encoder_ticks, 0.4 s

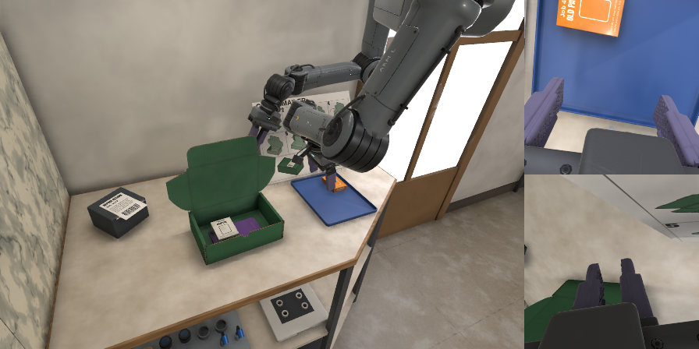R joints -10 17 -21 106 -29 -61 120, 401 -113 961, 38 22 -90, -81 -38 -44, 20. L joints 23 14 -80 90 -66 -48 -8, 162 -43 893, -20 -18 -96, -47 88 -6, 94. Torso joints 667. Base. Camera 308 796 1449, 5 -83 -56, -100 -8 3
1938,2237,1807,3256,1721,1352,3413,20,2309,2208,1137,3069,1294,1503,1952,94,667,0,0,2048

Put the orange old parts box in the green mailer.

1939,2237,1807,3256,1722,1353,3413,20,2275,2058,1089,2932,1313,1452,1978,94,667,0,0,2048
